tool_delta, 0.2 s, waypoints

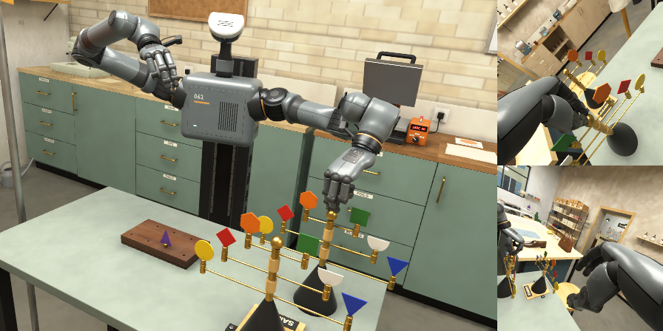R -181 176 997, 39 85 -35, 16 -44 -88, 46, tips 17 16 123, 26 78 124, 6 78 124, -13 40 67. L 231 371 793, 0 100 0, 71 0 71, 0, tips 17 -40 124, 24 -53 125, 6 -51 125, -13 -40 67. Camera 645, 3 35 94, 100 -10 0

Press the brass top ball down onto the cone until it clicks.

R500500500501501501501t500499500i500500500m500500500r500500500 L500500515499499501500t504469485i499517492m500517491r500500496
